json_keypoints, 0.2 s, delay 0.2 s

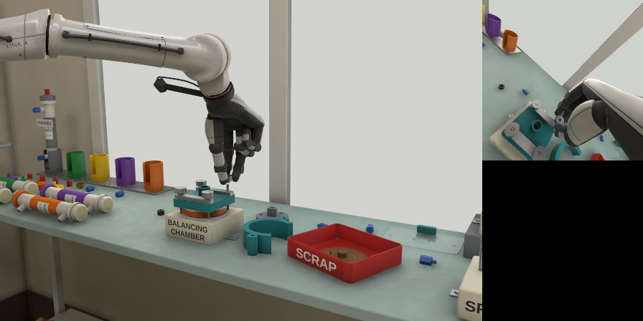R 573 -400 137, 0 0 -100, 100 2 0, 15, tips 21 46 176, 34 84 178, 9 81 178, -15 61 80, -31 60 72. Camera -392 -882 375, 89 41 -19, 42 -91 -1
{"arm": {"points": [573.1, -399.5, 257.0, 555.6, -400.1, 136.9, 590.9, -399.3, 137.0], "thumb": [21.3, 46.2, 176.1], "index": [34.1, 84.2, 178.0], "middle": [8.5, 81.4, 178.2], "ring": [-14.6, 61.2, 79.5], "little": [-31.3, 59.6, 72.2]}}

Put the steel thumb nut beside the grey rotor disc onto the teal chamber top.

{"arm": {"points": [573.0, -400.5, 248.3, 562.9, -400.9, 128.3, 583.6, -400.4, 128.3], "thumb": [22.3, 54.0, 173.8], "index": [33.1, 79.3, 176.6], "middle": [8.4, 77.0, 176.3], "ring": [-14.9, 61.7, 79.2], "little": [-30.7, 59.5, 72.2]}}
